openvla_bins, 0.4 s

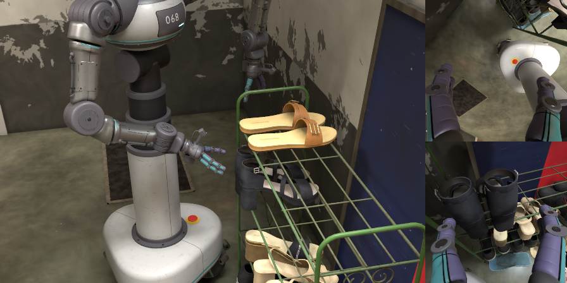R 25 52 1444, 92 37 15, -5 48 -88, 83, tips 0 -50 96, 8 49 97, -8 49 97. L 126 -147 1620, 3 88 48, -57 41 -71, 83, tips 0 50 96, 8 -49 97, -8 -49 97. Camera 1371, -3 -88 -48

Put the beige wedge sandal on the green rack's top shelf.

129 153 142 128 128 128 255 128 128 128 128 128 128 128 128 128 128 154 142 128 128 128 255 128 128 128 128 128 128 128 128 128
